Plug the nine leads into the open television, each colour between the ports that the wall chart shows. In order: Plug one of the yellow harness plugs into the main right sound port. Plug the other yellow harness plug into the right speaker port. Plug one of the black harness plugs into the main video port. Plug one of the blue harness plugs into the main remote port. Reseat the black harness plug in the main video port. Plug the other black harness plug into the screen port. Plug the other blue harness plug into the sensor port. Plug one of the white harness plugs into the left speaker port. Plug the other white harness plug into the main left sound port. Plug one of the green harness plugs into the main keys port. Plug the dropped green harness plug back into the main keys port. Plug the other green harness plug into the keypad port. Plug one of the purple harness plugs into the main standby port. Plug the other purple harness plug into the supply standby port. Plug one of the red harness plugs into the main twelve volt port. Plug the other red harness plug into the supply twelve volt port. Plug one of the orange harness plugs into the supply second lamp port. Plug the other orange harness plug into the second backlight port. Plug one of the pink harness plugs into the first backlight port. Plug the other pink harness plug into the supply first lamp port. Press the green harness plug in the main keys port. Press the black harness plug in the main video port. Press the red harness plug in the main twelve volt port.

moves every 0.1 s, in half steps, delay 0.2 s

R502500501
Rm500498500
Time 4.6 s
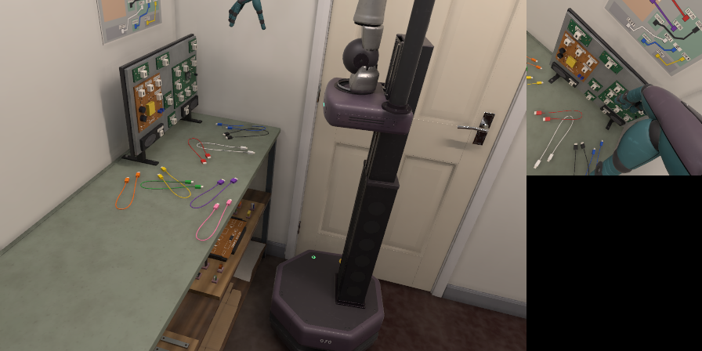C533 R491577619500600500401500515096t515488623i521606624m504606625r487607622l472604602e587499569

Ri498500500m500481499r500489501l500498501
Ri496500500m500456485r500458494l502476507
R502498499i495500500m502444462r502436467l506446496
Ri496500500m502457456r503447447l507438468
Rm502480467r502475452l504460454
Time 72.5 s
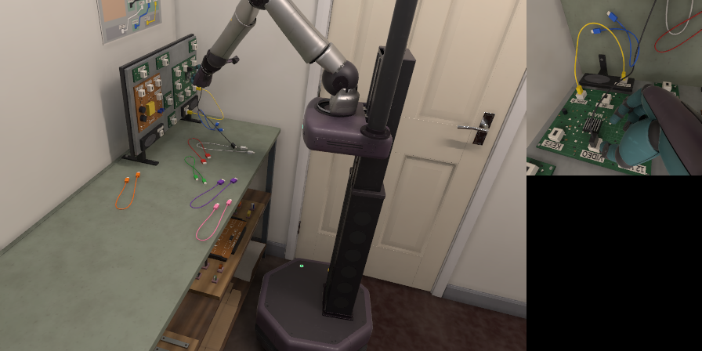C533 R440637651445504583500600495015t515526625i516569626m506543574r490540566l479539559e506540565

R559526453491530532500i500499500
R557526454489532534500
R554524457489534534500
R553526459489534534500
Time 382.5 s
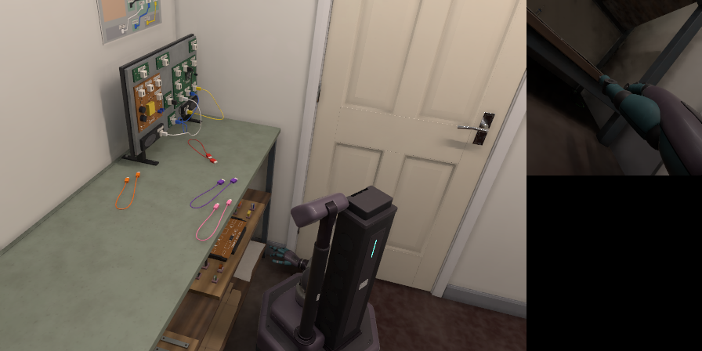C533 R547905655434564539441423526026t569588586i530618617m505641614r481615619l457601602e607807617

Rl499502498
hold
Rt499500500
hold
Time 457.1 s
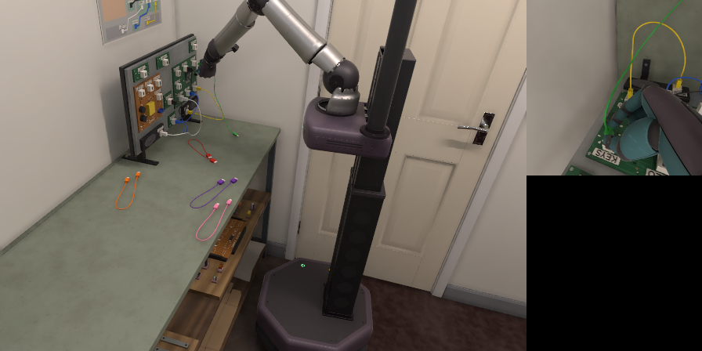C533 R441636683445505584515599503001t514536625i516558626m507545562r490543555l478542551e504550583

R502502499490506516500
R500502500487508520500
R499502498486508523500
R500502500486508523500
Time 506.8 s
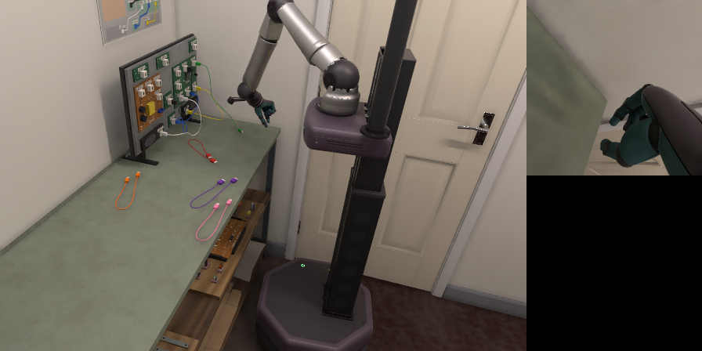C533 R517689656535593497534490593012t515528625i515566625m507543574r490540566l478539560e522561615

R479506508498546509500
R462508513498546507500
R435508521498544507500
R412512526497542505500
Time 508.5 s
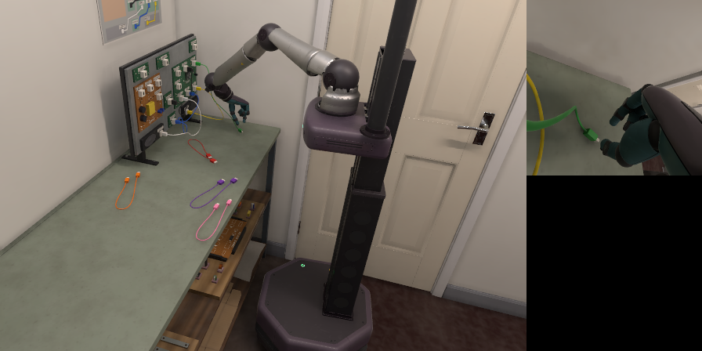C533 R486694665522596481576496565012t515528625i515566625m507543574r490540566l478539560e513588619

R497538503
R500528500
R501524498t500506500i501495500
R501518498
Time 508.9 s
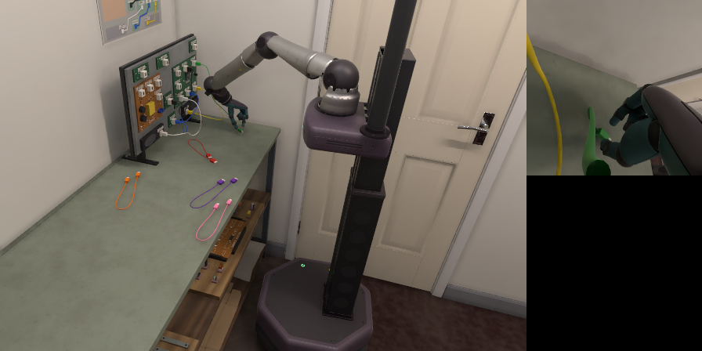C533 R485700666520595478579497562012t515528625i515566625m507543574r490540566l478539560e512596620

R501510498t500506500i501495500
Rt500505500i500495500
Rt500505500i500495500
Rt500505500i500495500
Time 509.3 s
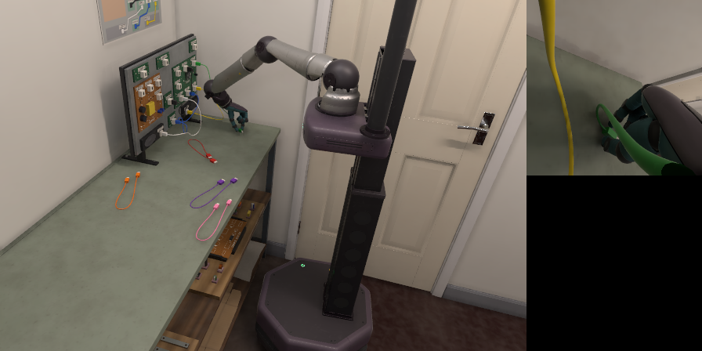C533 R485703666520595478579498562003t515534625i516561626m507543574r490540566l478539560e512599619

Rt500502499i500498499
Rt500506498i501494498m500500499r500500499l501500499
Rt501510496i502489496m500500497r500500497l501500497
Rt501513496i502488496
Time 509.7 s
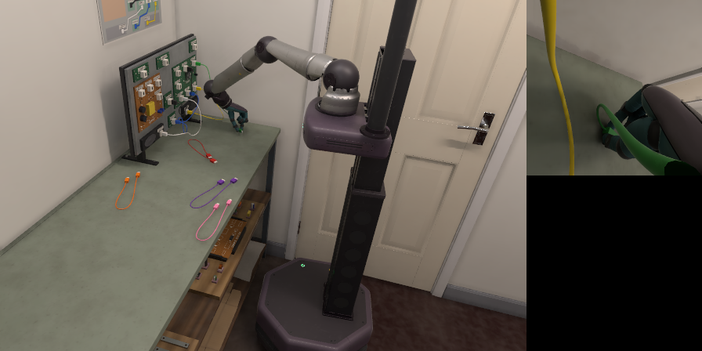C533 R485703666520595478579498562000t515536625i516558626m507543574r490540566l478539560e512599619

R502498499t501512496m500500497r500500497
Rt501512496i502488496m500500497r500500497l501500497
Rm500500497r500500497
Rm500500497r500500497
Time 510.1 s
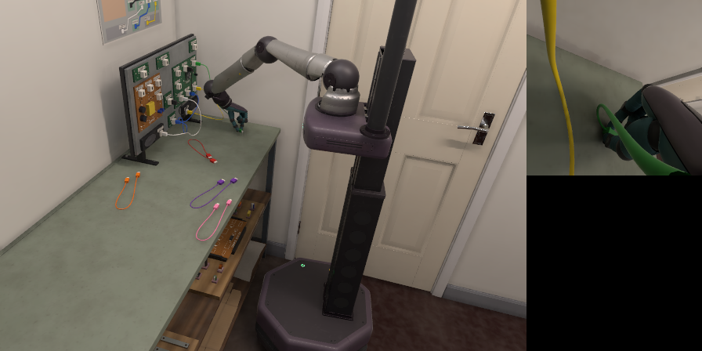C533 R485703666520595478579498562000t515537624i516557625m507544571r490540563l479539556e512599619

Rm500500497r500500497l500500498
R501498498502496499500
R503496495506490498500m500500497r500501497l500500498
R502494493510482497500
R502494493511478497500m500500497l500501499
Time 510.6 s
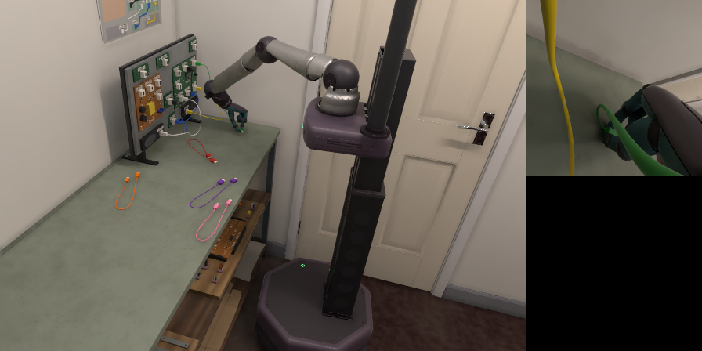C533 R485704666521596479578497562000t515537624i516557626m507544567r491540559l479539553e512598619

R500492494515472495500e477468478
R502494491515470495500m500501498r499501499l500501499
R502494491517466495500
R503494491517464495500
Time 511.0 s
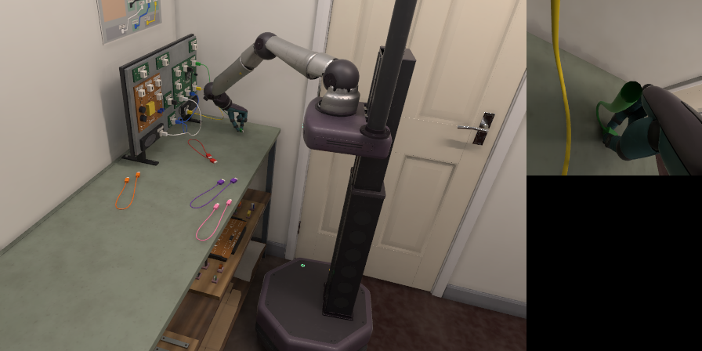C533 R485703666525596488570491571000t515537624i516557626m507544564r491541557l479540552e509593617

R503494491520462496500r500502499l500501499
R503494489522462498500
R503494489523460499500
R505496488523460501500
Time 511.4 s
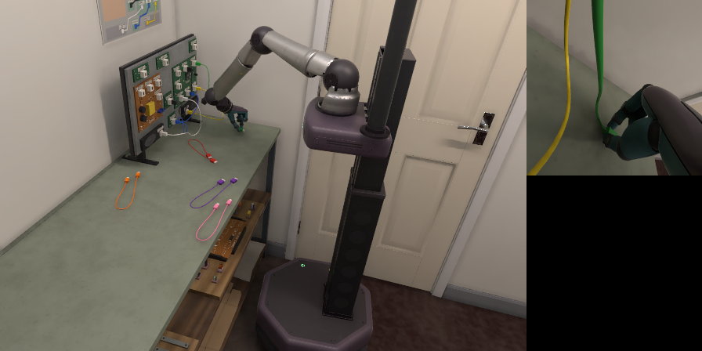C533 R486702665528596503554482582000t515537624i516557626m507545563r490542556l478541551e506587612

R505496490523458501500
R507496489524458503500
R507496489524458503500
R510498491525458505500
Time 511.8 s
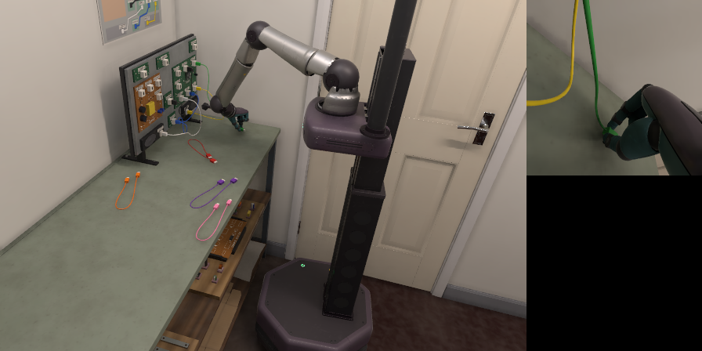C533 R486702665525594522534470589000t515537624i516557626m507545563r490543556l478541551e501582605

R512500490523458508500
R512500490522458510500
R512500490520458511500
R512500490520460511500
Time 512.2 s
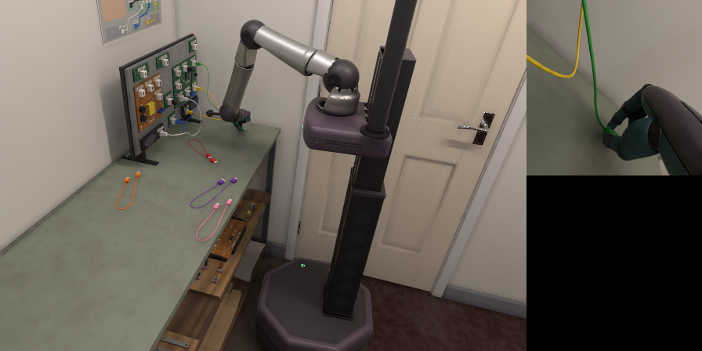C533 R487701664515591539514459590000t515537624i516557626m507545563r490543556l478541551e496582598

R512502492518462511500
R511502495517464514500
R511502495515466514500
R511504495515466514500
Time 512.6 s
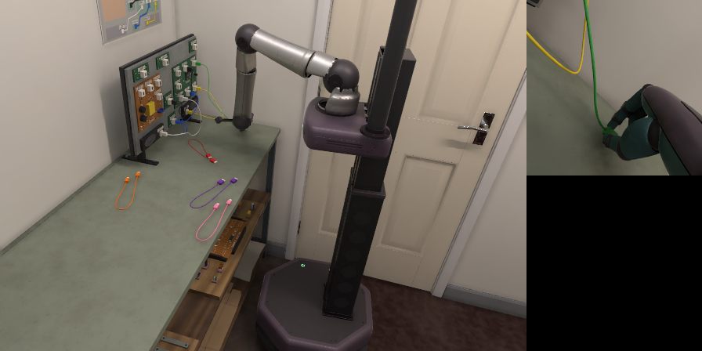C533 R488701663500586550497450586000t515537624i516557626m507545563r490543556l478541551e493586594

R511504495512468513500
R511504497512472513500
R510502497510474512500
R510502497508478512500
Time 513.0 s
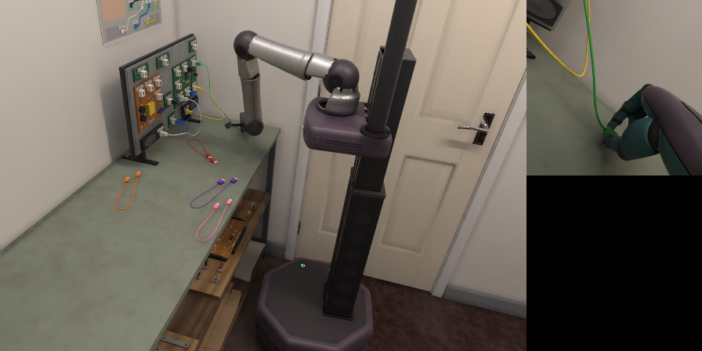C533 R489702663484582556485442580000t515537624i516557626m507545563r490543556l478541551e493592595

R508502498505482509500
R506502498
hold
hold
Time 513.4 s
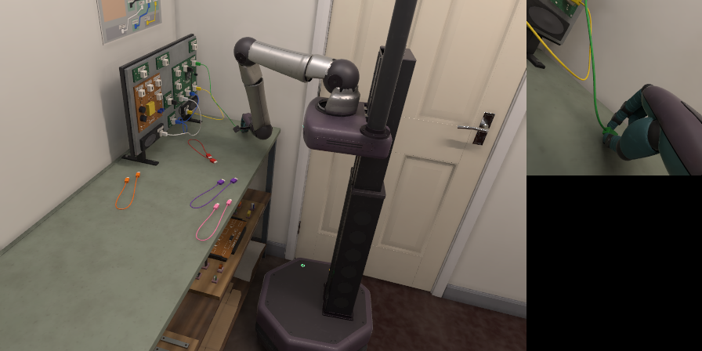C533 R489702662473578556479438576000t515537624i516557626m507545563r490543556l478541551e493596596

hold
R502496499502500501500t501509497i501491497
R503494497t500503499i500497499
R503492497t500499500i500501500
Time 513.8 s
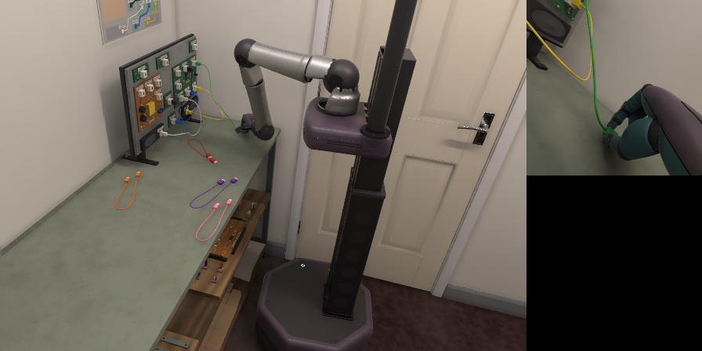C533 R490703662472578556479438575000t515537624i516557626m507545563r490543556l478541551e493597596

R505492496t500497500i500503500
R505492496t500495500i500505500
R505492494t500492500i499508500m500498503r500498504l500499504
R505492494t500494500i499506500m500497505r500499504l500499503
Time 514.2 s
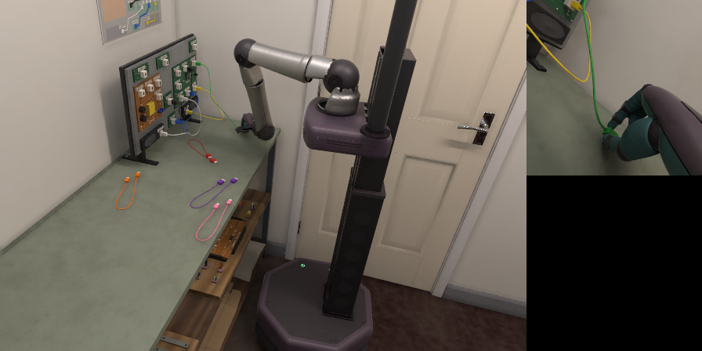C533 R490701662471577557479437575002t515535624i516559626m507545563r490543556l478541551e493596596

R505490494m500499507r500498507l501498506
R505482494l500499503
R505474494499500498500t500498500i500501500m499500504r500500504l500500503
R501474498498500486500m499500502r500500502l500500502
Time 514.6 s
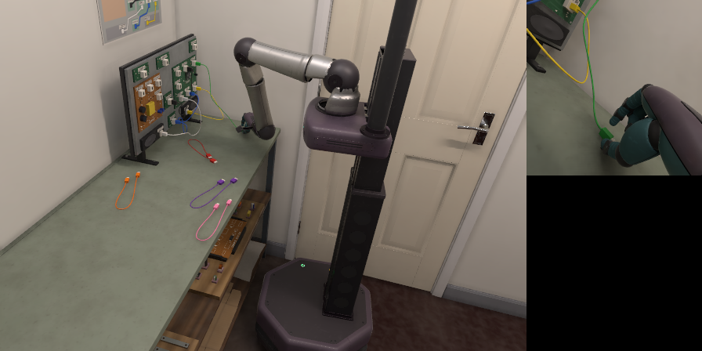C533 R490700661471577557479437575011t515528624i515566626m507543569r490541561l478540555e493595596

R496480501494500473500m500500502r500500502
R492488502491502463500m500500502l501500502
R492490500490502459500m500500502r500500502
R492492502489502457500
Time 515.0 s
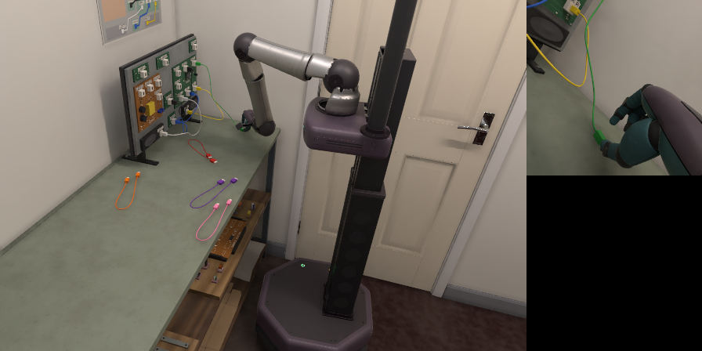C533 R490697661478580555474440576013t515527624i515567626m506543572r490541565l478539558e492588593

R492492502489502457500m500501501l500499501
R492494502489502457500m500501501
R490494501489502457500m500501501
R492494502489502457500
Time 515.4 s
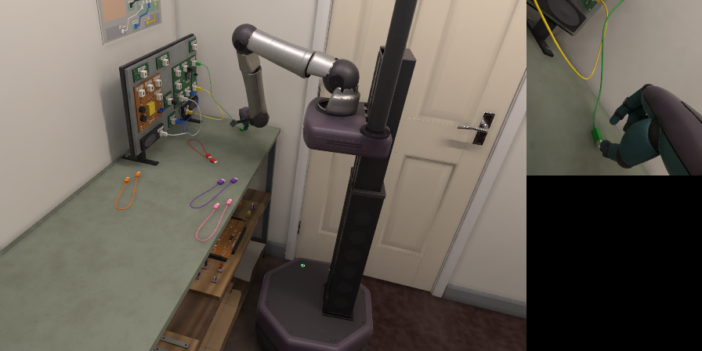C533 R490696661499586551462453579013t515527624i515567626m506543573r490541566l479539560e491581588

R490494503489502457500
R492494502489502457500
R490494503490502459500
R490496501490502459500
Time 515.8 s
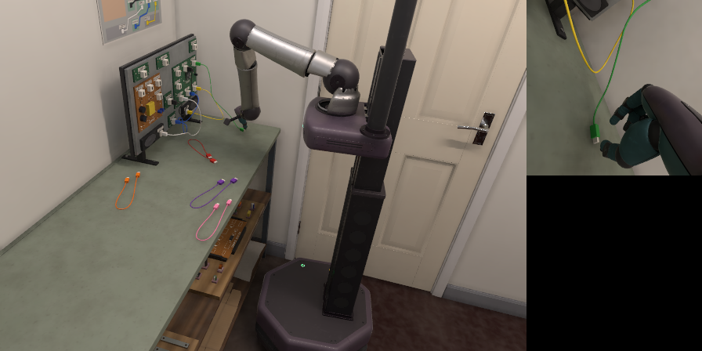C533 R489696662520587545453468582014t515527624i515567626m506544574r490541566l478539560e489578580

R490496501490502459500
R490496501489500457500
R490498501490500459500e499502496
R494498502491500471500
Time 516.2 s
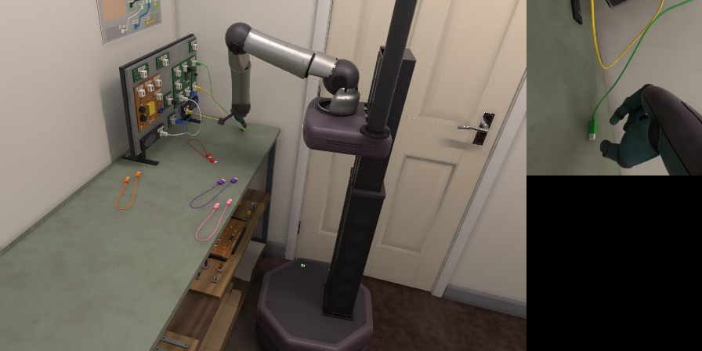C533 R488695662540582540449484584014t515527624i515567626m506544574r490541566l478539560e486581572

R498500501495500483500
hold
hold
hold
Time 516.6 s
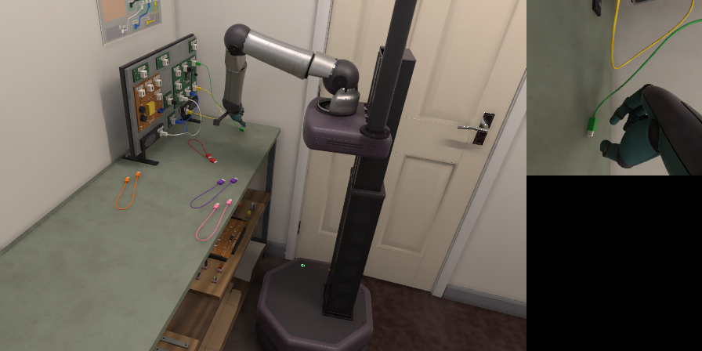C533 R488695662553577537447496585014t515527624i515567626m506544574r490541566l478539560e487580574

hold
R526488496499506502500
R552478493495516506500
R584472487493528511500
R602474484490536516500e520450519
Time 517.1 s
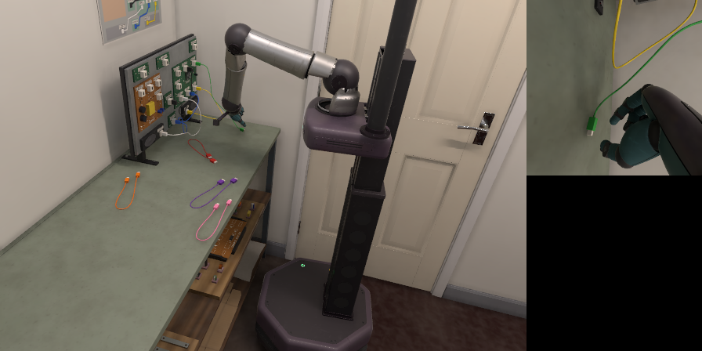C533 R489694662553577536448496585014t515527624i515567626m506544574r490541566l478539560e487578574

R608480484491542517500e521456523
R602484486493544519500
R589490490494546521500
R579492493496546522500
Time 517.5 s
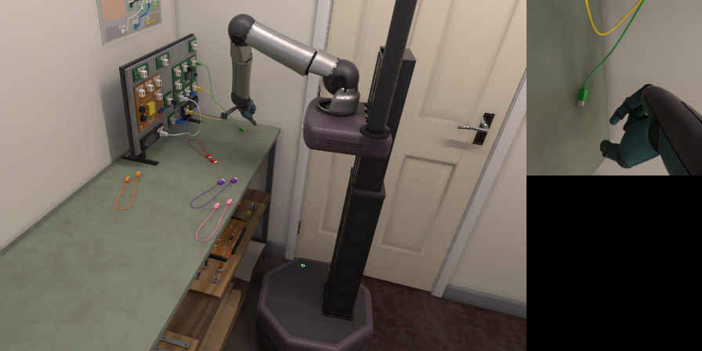C533 R504690659552583521466497594014t515527624i515567626m506544574r490541566l478539560e490571577

R565496495499546523500
R553498497501546523500
R535500500500546521500
R523502506502546520500
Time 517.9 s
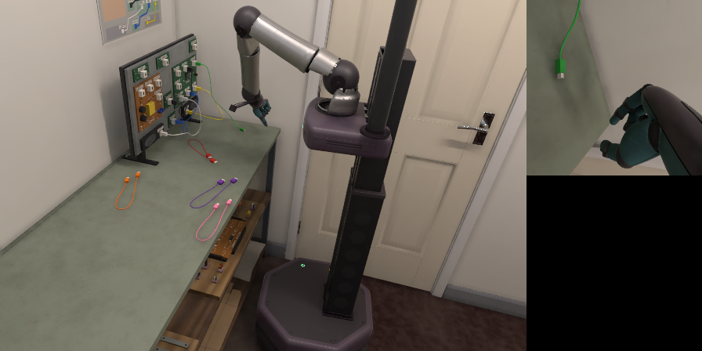C533 R516689657545589507491496600014t515527624i515567626m506544574r490541566l478539560e494566583

R502502512502546520500
R480506516504546520500
R447508524503544518500e529502554
R417512531503542516500e519522551
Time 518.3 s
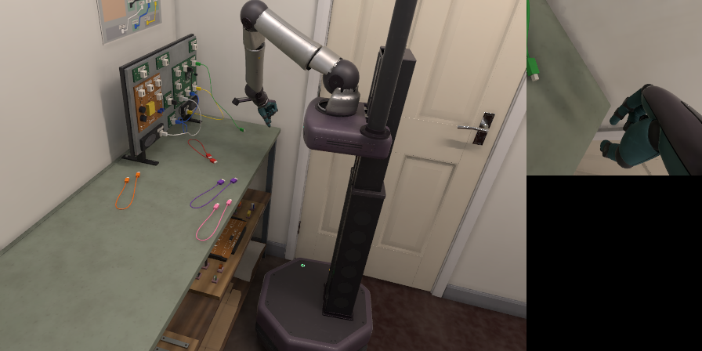C533 R519690658535594498518495598014t515527624i515567626m506544574r490541566l478539560e500563592

R390514537502532512500e509538545
R378514539500522508500e501550537
R383510535
R402508527
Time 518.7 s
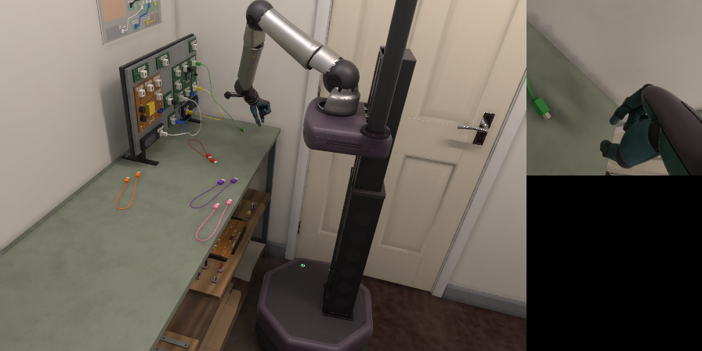C533 R505692663526596493539496592014t515527624i515567626m506544574r490541566l478539560e503568600

R436504517
hold
hold
hold
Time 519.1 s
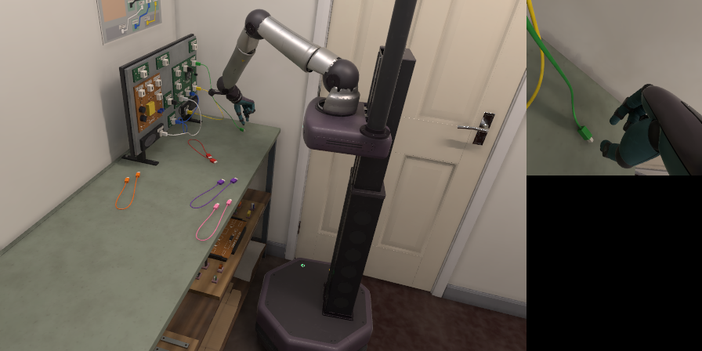C533 R490694668525596492542497591014t515527624i515567626m506544574r490541566l478539560e502574602

hold
R496522499503506503500t500501500i500497500
R490542501503510503500i500499500
R490550501503510503500
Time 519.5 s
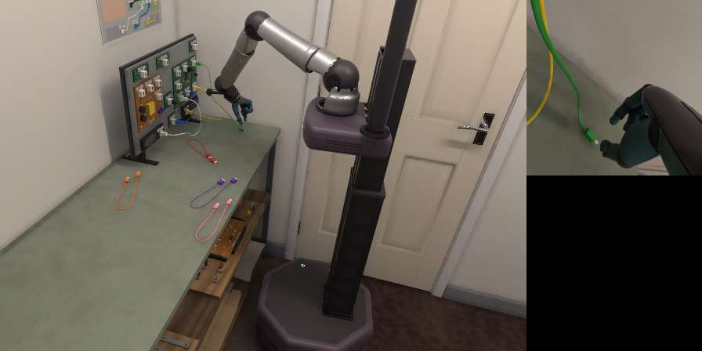C533 R489694668524597492542497590013t515527624i515567626m506544574r490541566l478539560e502575603

R494540500
R498530501
R500524500
R502516499
